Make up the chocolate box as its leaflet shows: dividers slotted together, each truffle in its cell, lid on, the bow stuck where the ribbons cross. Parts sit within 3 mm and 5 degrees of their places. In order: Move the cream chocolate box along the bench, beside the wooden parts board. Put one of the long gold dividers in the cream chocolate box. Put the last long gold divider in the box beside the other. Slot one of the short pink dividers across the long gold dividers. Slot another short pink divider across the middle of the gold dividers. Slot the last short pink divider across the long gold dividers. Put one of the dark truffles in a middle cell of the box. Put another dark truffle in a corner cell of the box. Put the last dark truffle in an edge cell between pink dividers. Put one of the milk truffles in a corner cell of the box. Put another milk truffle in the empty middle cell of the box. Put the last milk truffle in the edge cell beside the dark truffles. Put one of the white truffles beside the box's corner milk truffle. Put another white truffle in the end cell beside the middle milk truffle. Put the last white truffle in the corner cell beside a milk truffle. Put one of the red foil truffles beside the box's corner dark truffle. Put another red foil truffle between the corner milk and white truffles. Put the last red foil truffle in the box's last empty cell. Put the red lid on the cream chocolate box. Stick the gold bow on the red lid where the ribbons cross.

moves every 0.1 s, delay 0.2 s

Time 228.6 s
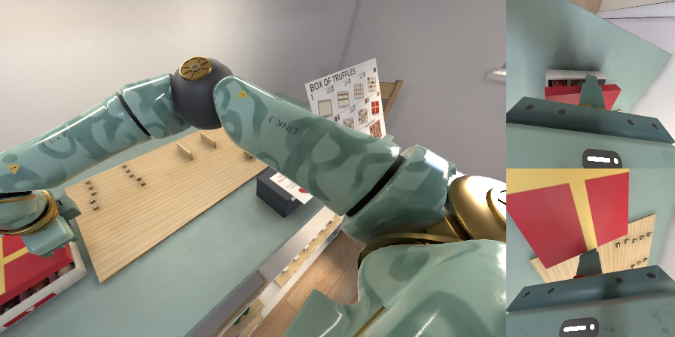C541 R401597311471591529435459564000e481527321 L365595275470591528435459564000e378551188 E454542

hold
hold
hold
R499500498500500501500 L503501501502500499500
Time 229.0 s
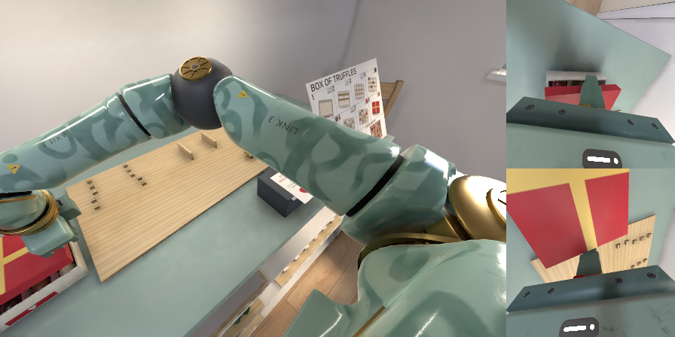C541 R401597311471591529435459564000e481527321 L365595275470591528435459564000e378551188 E454542

R499501497501500501500 L503503500502500500500
R499501497502500501500 L503504500502500500500
R499501497502500501500 L502504500503500500500
R499501497502500501500 L502504499503500500500
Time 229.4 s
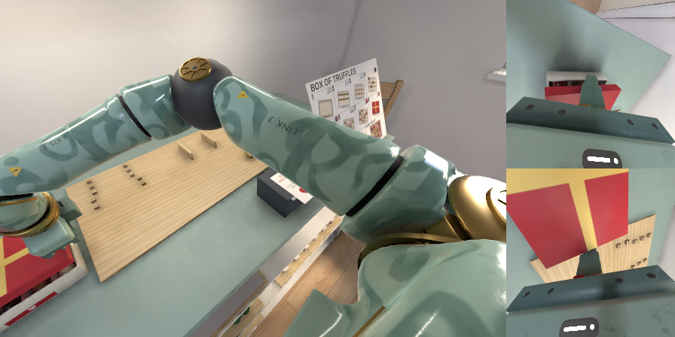C541 R401598311471591531435458563000e481527321 L365597275470591530435458563000e378552187 E454542

R499502497502499501500 L502504499
R499502498 L502504500502500500500
R499503498501500501500 L502504500
R499503498 L502504500502501501500
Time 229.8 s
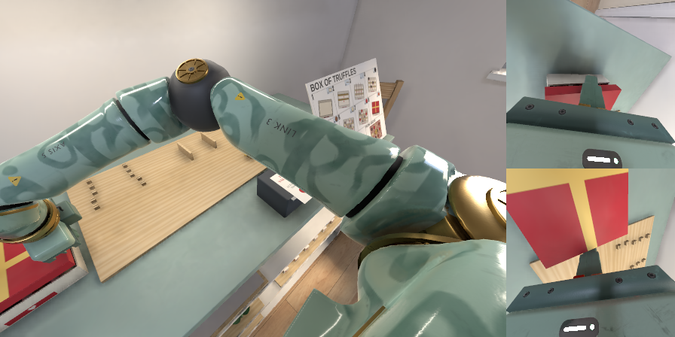C541 R401599310470589533435455562000e480527320 L365599275469590532435456562000e379553185 E454542

R499503498501500500500 L502504500
R499503498501500500500 L502504500501500500500
R500504499 L502504501
R500502500 L502502502
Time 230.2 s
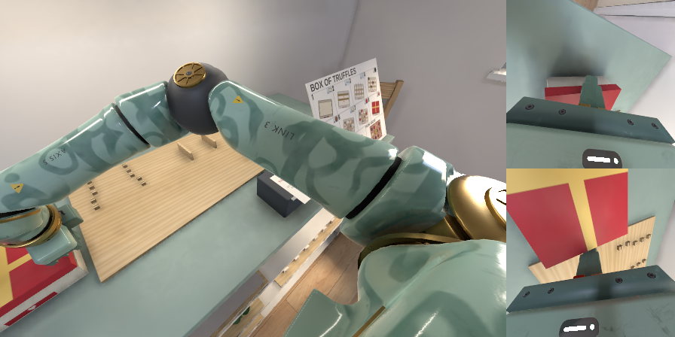C541 R400601310470589534435454561000e480528320 L364601274469589534436454561000e379555183 E454542

R499500502 L503500504
R499499502 L503499504
R500499502 L502499505
R500501501499500501500 L502500504499500499500
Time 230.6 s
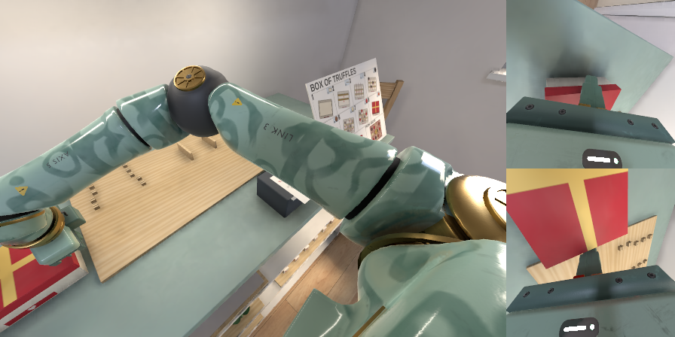C541 R401602311470589534435454561000e480529320 L365602275469589534436454561000e379555184 E454542

R499503500498500500500 L503501503498500499500
R499504500497500500500 L503501502498500500500
R499504499497500500500 L502502501498501500500
R499505498498500500500 L502503501498501499500
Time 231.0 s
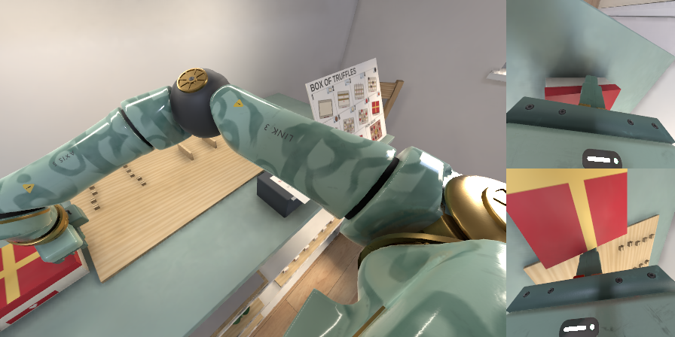C541 R401604312470590532435456562000e480530321 L365603276469590531435456562000e379555187 E454542

R499505498 L502504501
R500504498499500500500 L503504501
R500504498 L503505500500500500500
R499504498 L503504500
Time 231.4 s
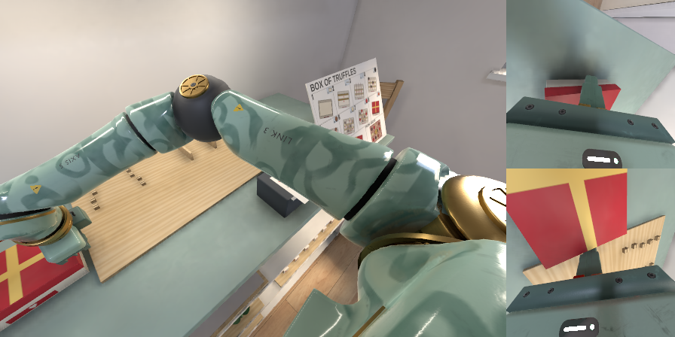C541 R401606311470591530435458563000e480532322 L364605276470591530435458563000e379556187 E454542

R499503499 L502503501
R499502499 L502502501
hold
hold
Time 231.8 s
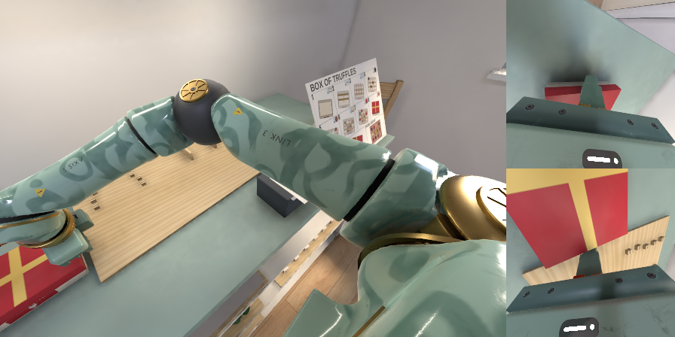C541 R400608312470591530435458563000e480533322 L364607276469590530435457563000e379557187 E454542

R501499501 L501500499
R503497503 L499498497
R504488504 L497490496
R504479503 L497479496
R504474501 L499473497
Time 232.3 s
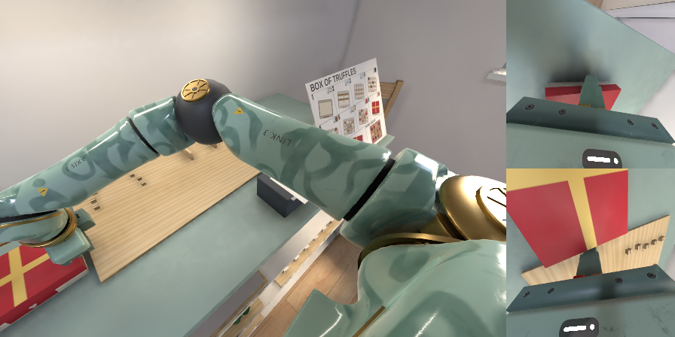C541 R401607312470591530435458563000e481532323 L364606275470591530435458563000e379556186 E454542

R503475501 L499475498
R501484500 L499484499
hold
hold
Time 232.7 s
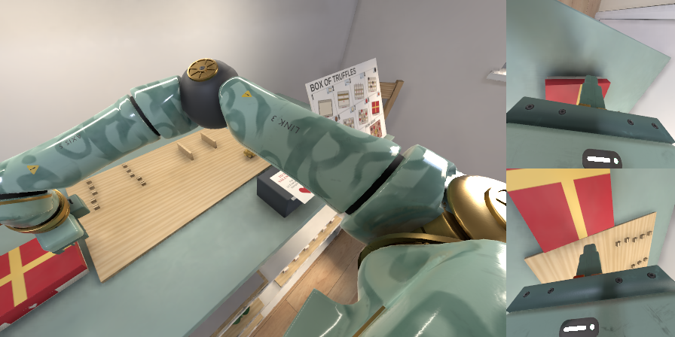C541 R402597313470591530435457563000e483526324 L363596274469590530435457563000e378551186 E454542

hold
R510497505498501499538 L501495500500500500538
R521495512497502497500 L501492500
R536495521494504494500 L501494500
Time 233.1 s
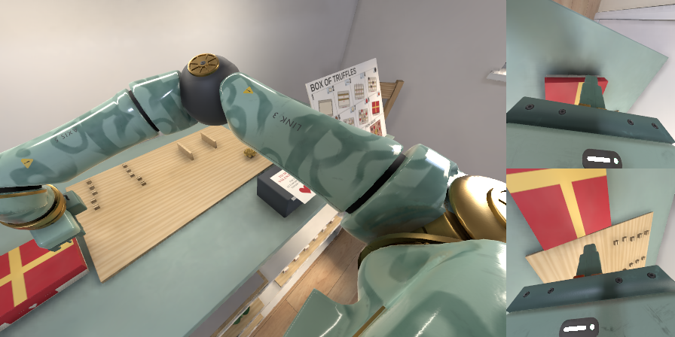C541 R403596313470591529435458564000e485526325 L363595274470591530435458563000e378551186 E454542

R549495528491506492500
R555496532490506491500e543491531 L501499500
R556496532490506491500
R556496531490506491500
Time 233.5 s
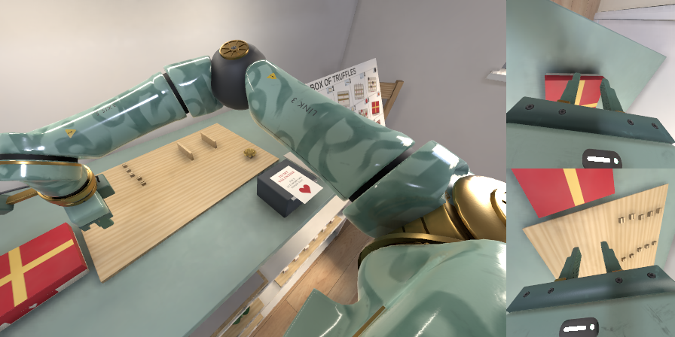C541 R420594323480596521437471572038e500522337 L363594274470591530435458563038e378550186 E454542

R555496531490506491500
R549496528490506492500
R541497523492505493500
R529498515494503495500
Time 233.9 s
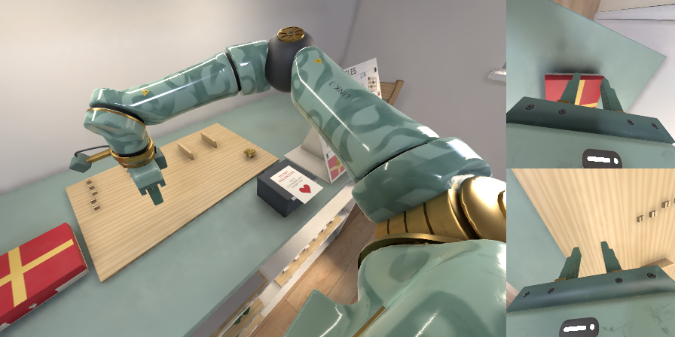C541 R444593336493599508441490580038e520522346 L363593274470591530435458563038e378550186 E454542

R518498509496502497500
R509499504
hold
hold
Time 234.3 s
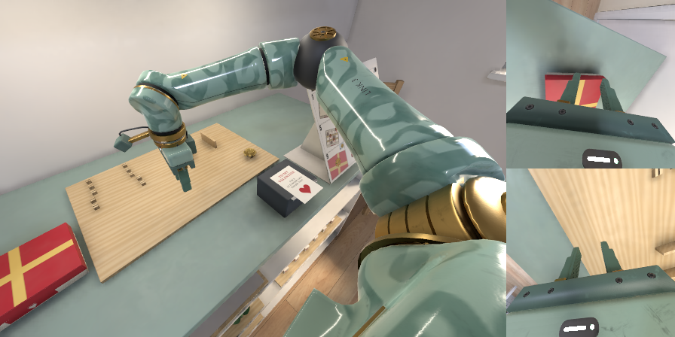C541 R455592342499600500444500583038e527522347 L363593274470591530435458563038e378550186 E454542

R500499500
B500501501
B501510511
B504524528
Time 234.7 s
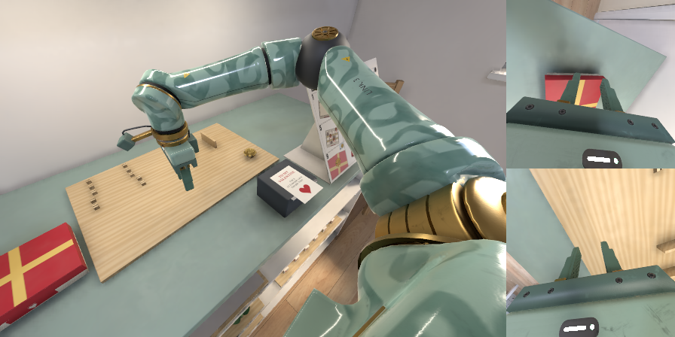C541 R455592342499600500444500583038e527522347 L363593274470591530435458563038e378550186 E454542

B505537542
B505543548
B505540544
B504529532
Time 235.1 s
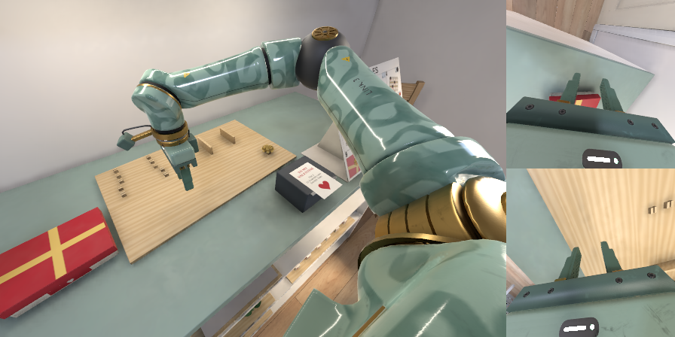C541 R455592342499600499444500583038e523522346 L363594274470591529435458563038e377550182 E454542

B502513515
hold
hold
hold
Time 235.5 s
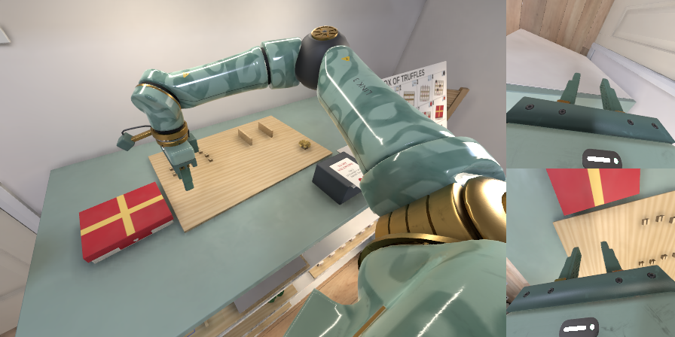C541 R456592342500600500444500583038e527522348 L363594274470591530435458563038e379550186 E454542

hold
R509500506500500500524
R520500514
R533501522
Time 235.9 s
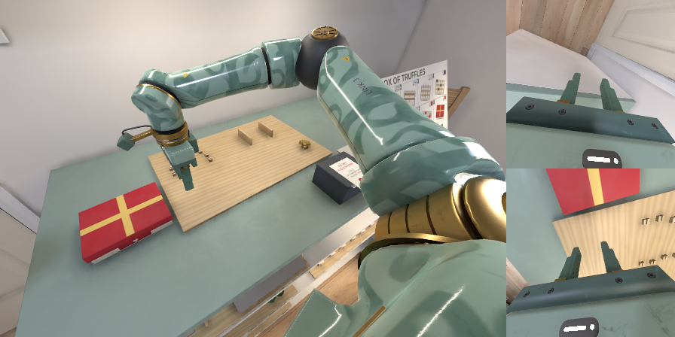C541 R456592342500600500444500583038e529522348 L363594274470591530435458563038e378550186 E454542

R543501529
R549501534 L501499500
R551502535
R550502535
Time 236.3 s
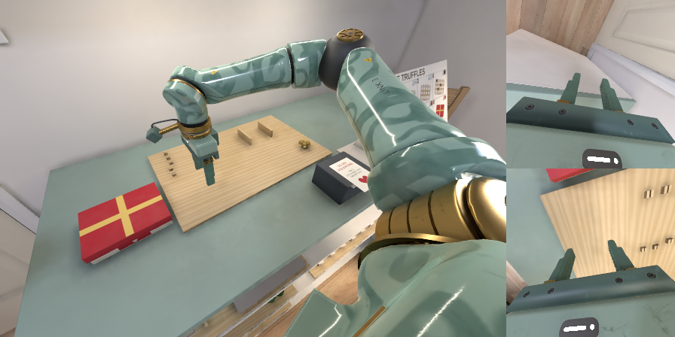C541 R471592353499600499444500583062e546524349 L363593274470591530435458563038e378550186 E454542

R551502535501500499500e541505494
R551501535
R550501534
R550502535
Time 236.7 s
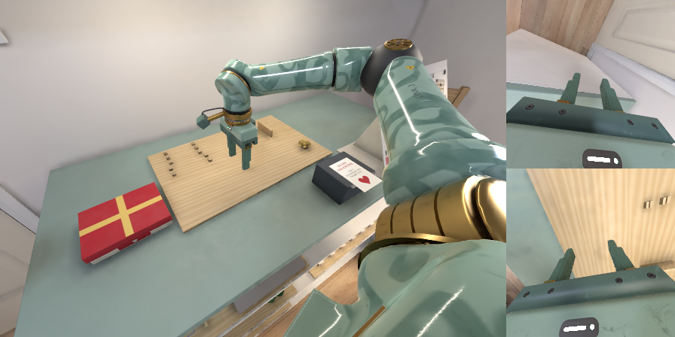C541 R494594368499600500444500583062e565527346 L363594274470591530435458563038e378550186 E454542

R550502536
R551502535
R551501535
R551502535e513513493
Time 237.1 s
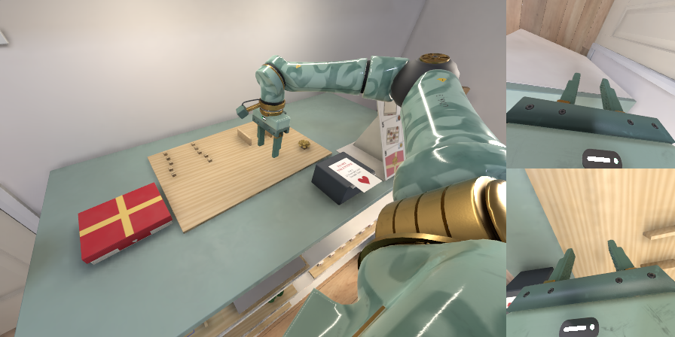C541 R516595383499600500444500583062e577532342 L363594274470591530435458563038e378551186 E454542

R550503535
R544504531
R535504524
R522506515
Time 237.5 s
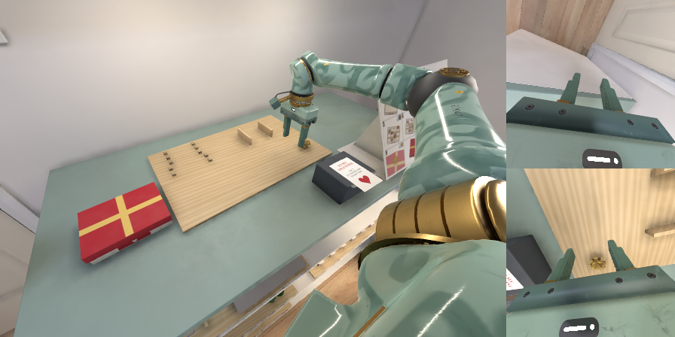C541 R538595397499600499444500583062e582536339 L363593274470591530435458563038e378550186 E454542

R511507509
R504504504
hold
R500499500
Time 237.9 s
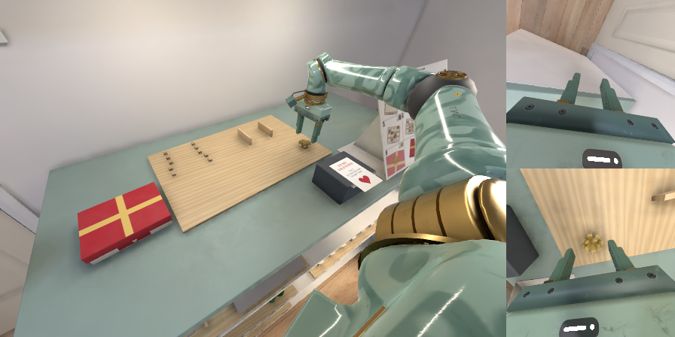C541 R547598403500600499444500583062e581537340 L363593274470591530435458563038e378550186 E454542

hold
hold
R500506501
R501512501
R501514501
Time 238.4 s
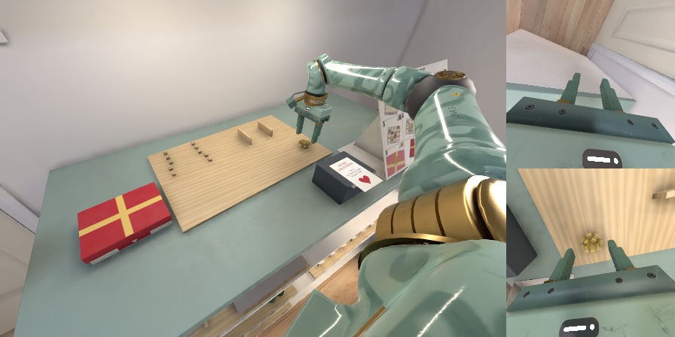C541 R547600403500600500444500583062e581537340 L363593274470591530435458563038e378550186 E454542

R500513500
R500510500
R500506500
hold
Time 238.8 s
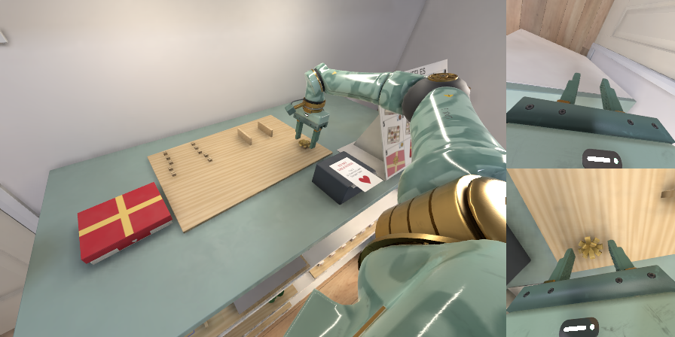C541 R547605403500600500444500583062e580538340 L363593274470591530435458563038e378550186 E454542

hold
hold
R501499499501500500473
hold
hold
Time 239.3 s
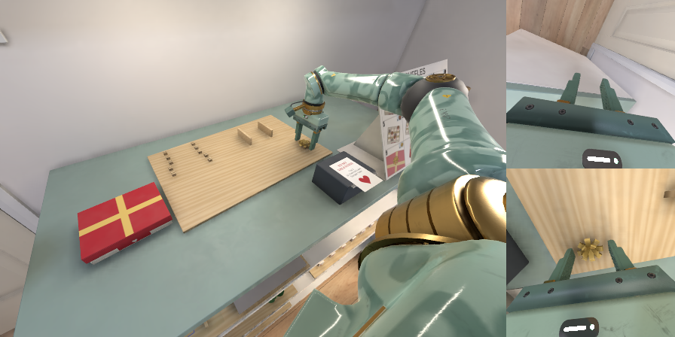C541 R547606404500600500444500583062e581538340 L363593274470591530435458563038e378550186 E454542

hold
R500495500
R500485500
R495478495
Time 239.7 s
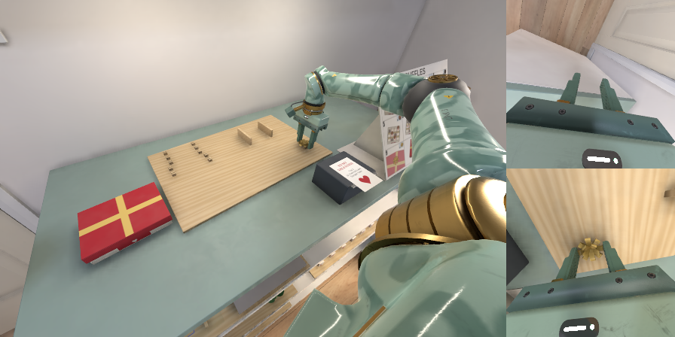C541 R547606403500600501444500583045e581538340 L363593274470591530435458563038e378550186 E454542

R484475488
R471478481
R458485474499500500500
R452492469e490491506
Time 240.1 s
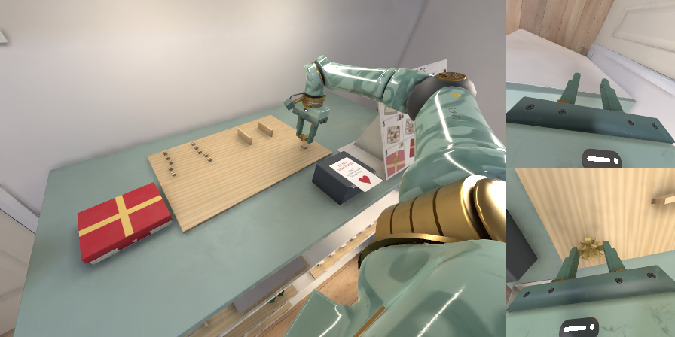C541 R542596400500600501444499583045e582536339 L363593274470591530435458563038e378550186 E454542

R450496467
R449498467
R449499467
R449499467
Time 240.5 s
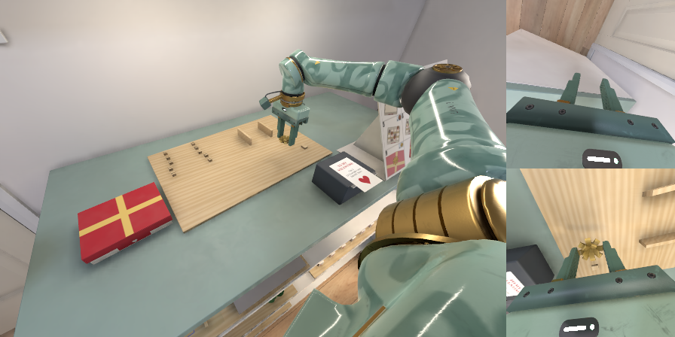C541 R520594388501600501444500583045e576533343 L363593274470591530435458563038e378550186 E454542

R449499467
R449499467e464490510
R449499467
R449499467499499501500
